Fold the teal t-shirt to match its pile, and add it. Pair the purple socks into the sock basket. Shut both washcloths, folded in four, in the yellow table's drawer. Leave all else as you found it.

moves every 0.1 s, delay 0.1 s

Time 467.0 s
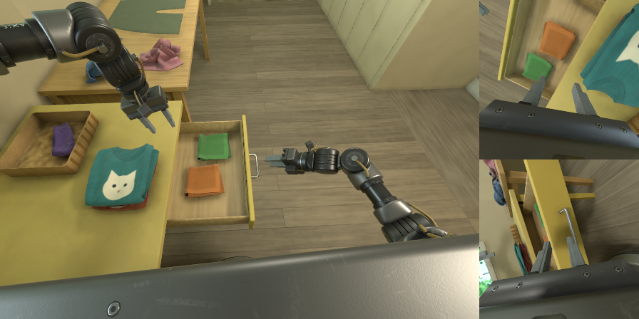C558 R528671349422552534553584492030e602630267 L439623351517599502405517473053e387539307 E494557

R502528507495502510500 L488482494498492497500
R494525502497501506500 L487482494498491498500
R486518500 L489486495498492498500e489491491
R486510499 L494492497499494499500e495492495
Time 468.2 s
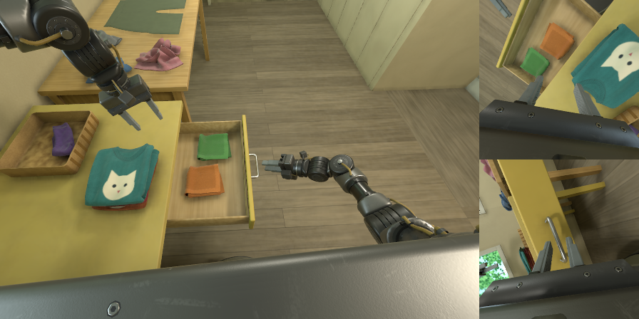C558 R525684352416542533539591485027e594631273 L433614349521598502411520458061e380534302 E494557

hold
R494502500
R488504499
R483505499
R484505499
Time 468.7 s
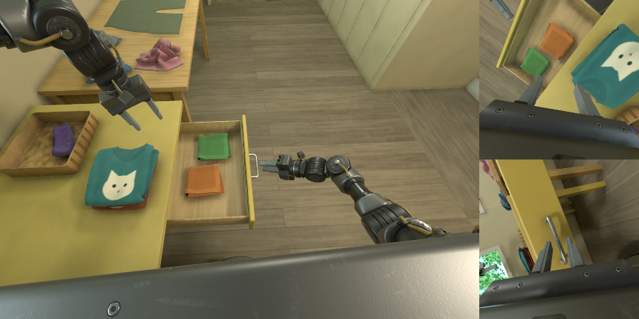C558 R522685352416542533539591485027e593631273 L433614349521598502411520458061e380534302 E494557

R485505499
R486506499
R491504500
hold
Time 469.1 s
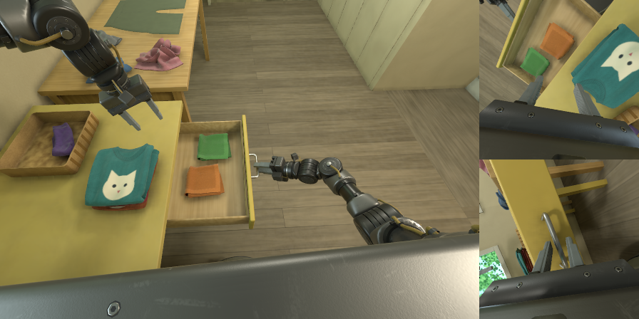C558 R516688352416542533539591485027e588632274 L433614349521598502411520458061e380534302 E494557

R500500500
R500500499499500500500
hold
hold
R500500500500500500486
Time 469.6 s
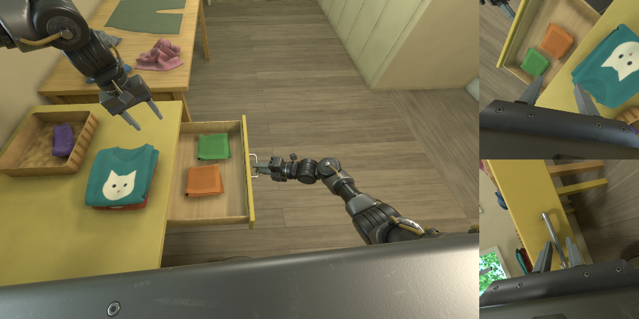C558 R516688352416542533539591484027e588632274 L433614349521598502411520458061e380534302 E494557

hold
hold
hold
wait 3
R501501500
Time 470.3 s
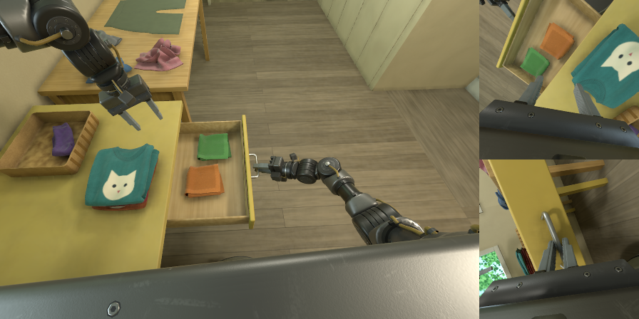C558 R516688352416542533539591484014e588632274 L433614349521598502411520458061e380534302 E494557

R501501500500500500486
hold
hold
hold
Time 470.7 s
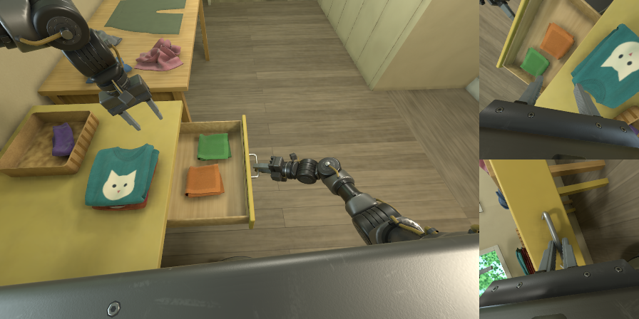C558 R516687352415542533539591485013e588632274 L433614349521598502411520458061e380534302 E494557

hold
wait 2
Re508496502
Re513494504
Re515493505
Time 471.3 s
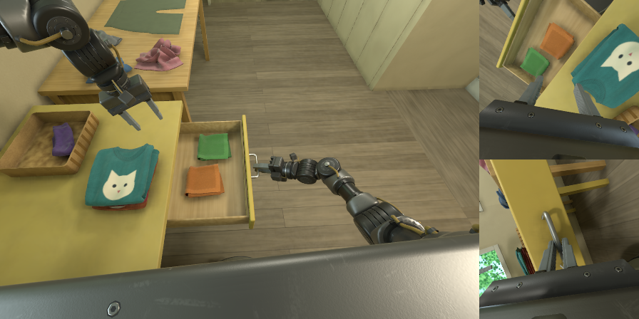C558 R516688352415541533539591486013e589632275 L433614349521598502411520458061e380534302 E494557

Re513493505
R497501500
R492501499e501497503
R484501499
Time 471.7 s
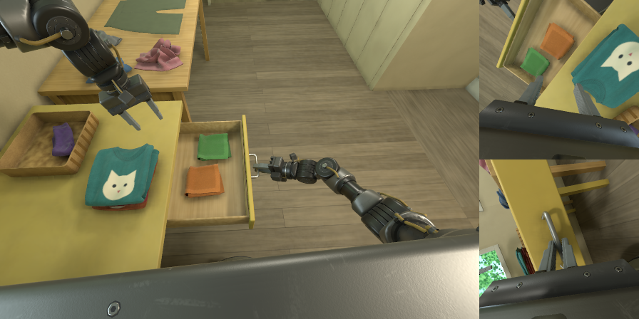C558 R515687352415541534539591486013e593630276 L433614349521598502411520458061e380534302 E494557

R477501499
R473501498
R471501498 L497501500
R471501498
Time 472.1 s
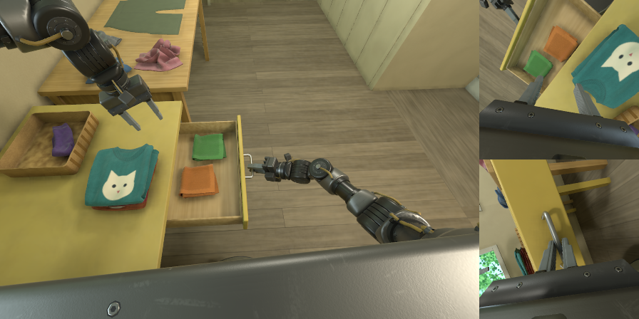C558 R509688352416542534539591486013e591630277 L433614349521598502411520458061e380534302 E494557

R472501498
R474501498 L501500501
R473501498
R473501498
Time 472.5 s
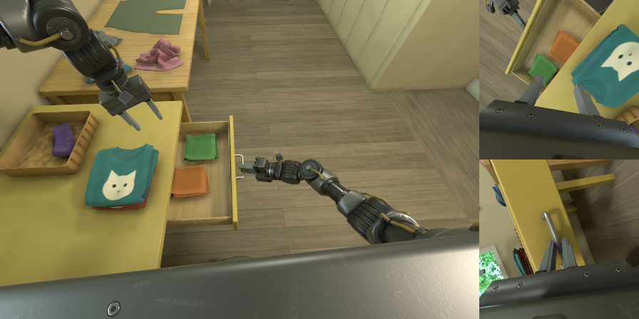C558 R500688351416542534539591486013e585632278 L433614349521598502411520458061e379534302 E494557

R472501498
R472501498
R473501498
R473501498
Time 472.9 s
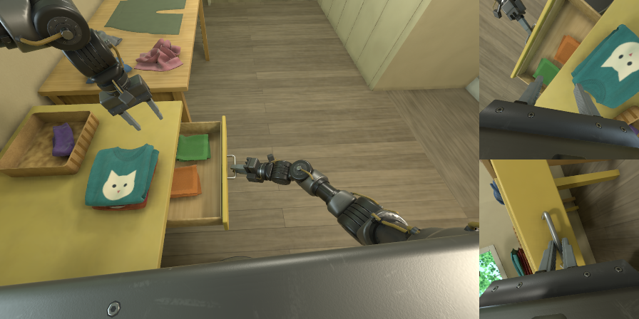C558 R491688351416542534539591486013e579633278 L433614349521598502411519458061e380534302 E494557

R473501498
R472501498
R473501498
R473501498
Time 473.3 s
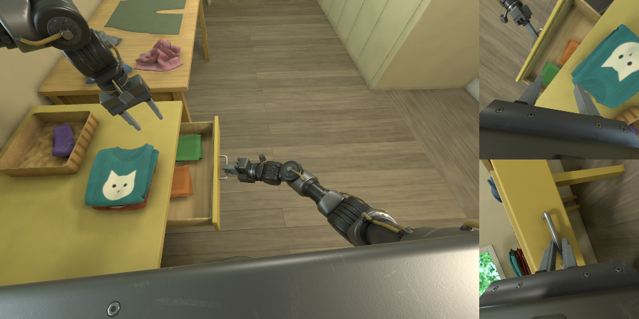C558 R482688351416542534539591486013e573633279 L433614349521598502411519458061e379534302 E494557

R473501498
R472501498
R473501498
R473501498
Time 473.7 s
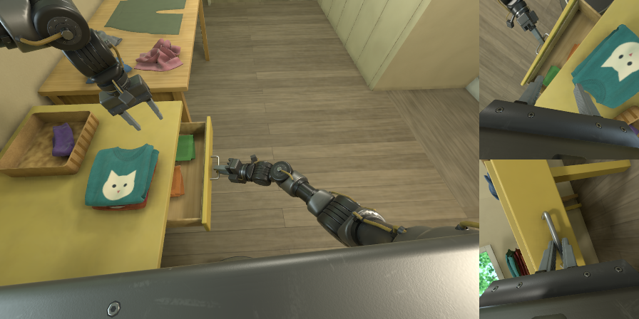C558 R474688351416542534539591486013e566633280 L433614349521598502411519458061e379534302 E494557

R473501498
R473501498
R473501498
R473501497
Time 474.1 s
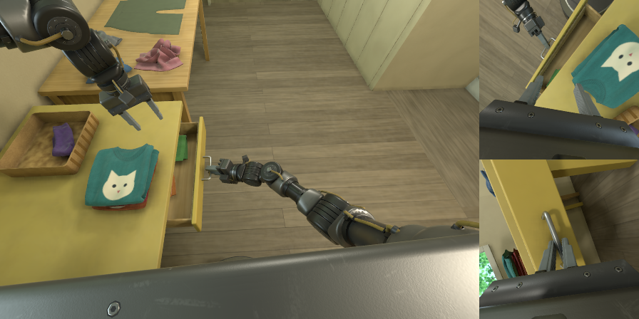C558 R465688350416542534539591486013e559633281 L433614349521598502411519458061e380534302 E494557

R473501497
R473501497
R473501497
R473501497
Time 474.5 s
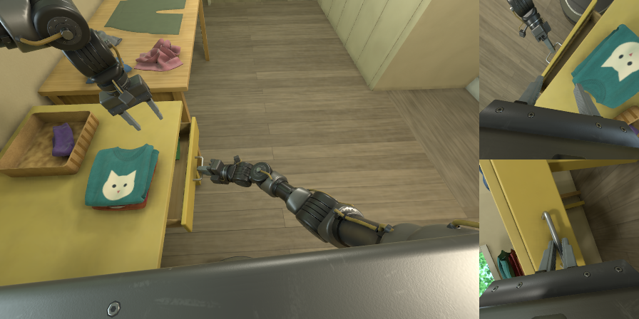C558 R456688350416542534539591486013e551632282 L433614349521598502411519458061e379534302 E494557

R473501497
R473501497
R474501497
R478501497
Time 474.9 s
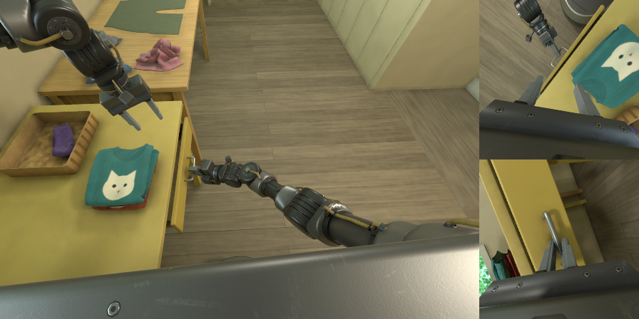C558 R448688350416541534539591486013e543629284 L433614349521598502411519458061e379534302 E494557

R482501498
R488501498
hold
hold
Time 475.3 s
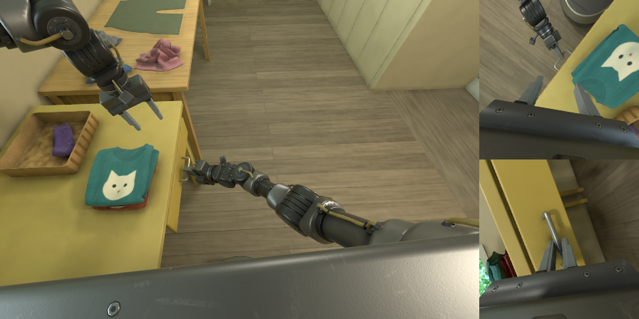C558 R443688349416541534539591486013e537627285 L433614349521598502411520458061e380534302 E494557

hold
Re500497505
Re503496507
Re503496508
Re501495508
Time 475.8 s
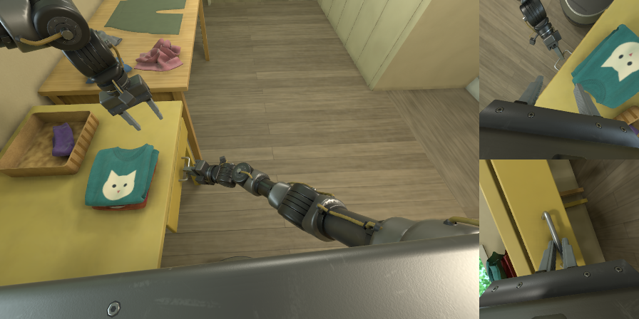C558 R443688349416541534539591486013e539626286 L433614349521598502411520458061e380534302 E494557

R495501498
R493501498
R491501498e493495504
R489501498
